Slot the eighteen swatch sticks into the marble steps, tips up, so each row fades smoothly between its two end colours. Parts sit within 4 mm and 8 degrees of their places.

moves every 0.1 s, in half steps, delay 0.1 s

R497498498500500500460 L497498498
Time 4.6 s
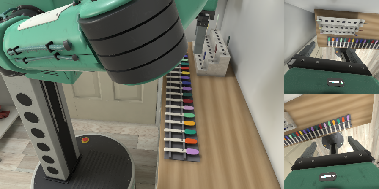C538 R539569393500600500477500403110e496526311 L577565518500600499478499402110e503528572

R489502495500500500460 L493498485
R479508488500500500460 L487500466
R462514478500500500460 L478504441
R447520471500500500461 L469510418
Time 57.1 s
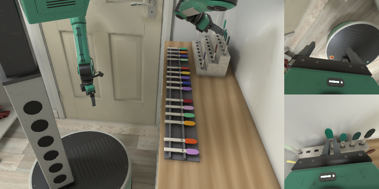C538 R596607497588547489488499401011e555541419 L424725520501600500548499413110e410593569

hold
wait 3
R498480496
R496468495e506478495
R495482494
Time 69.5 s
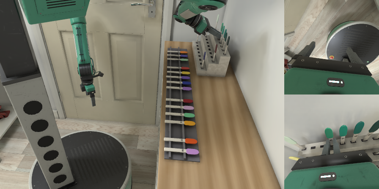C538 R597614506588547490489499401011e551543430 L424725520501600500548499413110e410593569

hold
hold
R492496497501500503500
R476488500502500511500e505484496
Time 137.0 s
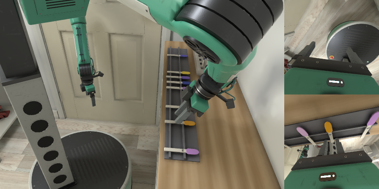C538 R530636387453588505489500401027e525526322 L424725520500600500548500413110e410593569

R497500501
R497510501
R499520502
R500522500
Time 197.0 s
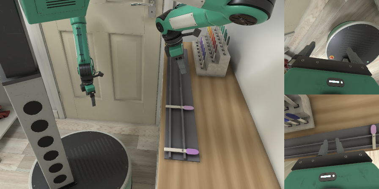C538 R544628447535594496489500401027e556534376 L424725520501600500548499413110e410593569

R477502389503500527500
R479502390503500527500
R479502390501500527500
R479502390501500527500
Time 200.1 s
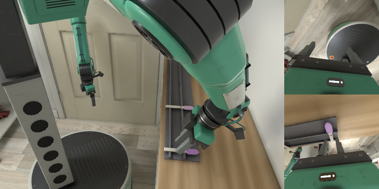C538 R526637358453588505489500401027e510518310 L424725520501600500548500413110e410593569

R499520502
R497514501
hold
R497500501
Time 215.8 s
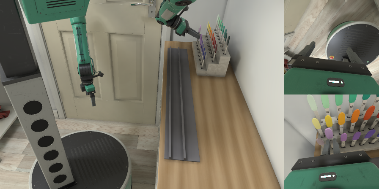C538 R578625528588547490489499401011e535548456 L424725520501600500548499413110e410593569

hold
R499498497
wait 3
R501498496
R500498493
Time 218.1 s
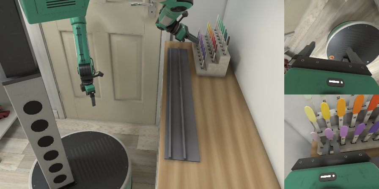C538 R578632528588547490489499401011e531553456 L424725520501600500548499413110e410593569

hold
hold
R499498497500500500516
hold
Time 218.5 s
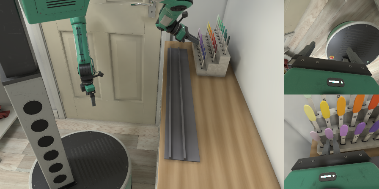C538 R578633528588547490489499401013e531553457 L424725520501600500548499413110e410593569

hold
hold
R490492498502500504500
R473484501503500514500
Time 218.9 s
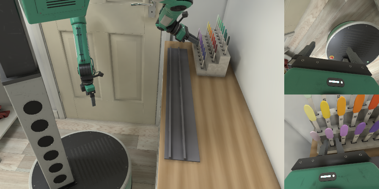C538 R578633528588547490489499401027e531553457 L424725520501600500548499413110e410593569

R454470502504500522500
R442456503503500527500
R442454503502500528500
R451460505502500526500e520468489
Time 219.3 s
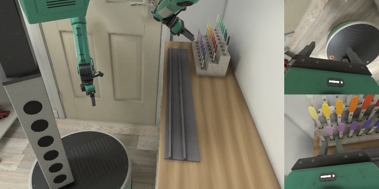C538 R568626529579561491489499401027e536548454 L424725520501600500548499413110e410593569

R466470500502500521500
R477478501501500516500
R487488498
R495494497501502503500
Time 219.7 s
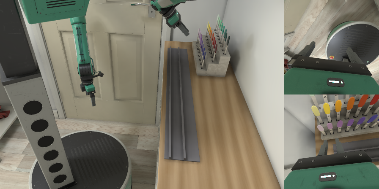C538 R562621530570571492490499401027e540543451 L424725520501600500548499413110e410593569

hold
hold
hold
hold
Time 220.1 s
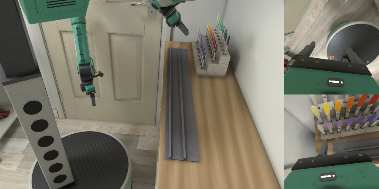C538 R561621530569572492489499401027e540542451 L424725520501600500548499413110e410593569

hold
hold
hold
hold
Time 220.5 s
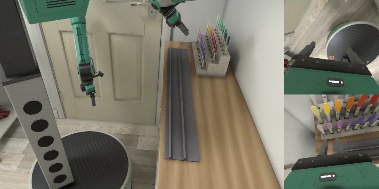C538 R561621530569572492489499401027e540542451 L424725520501600500548499413110e410593569

hold
hold
hold
hold
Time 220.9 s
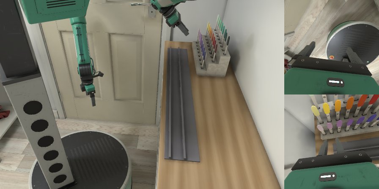C538 R561621530569572492489499401027e540542451 L424725520501600500548499413110e410593569

done
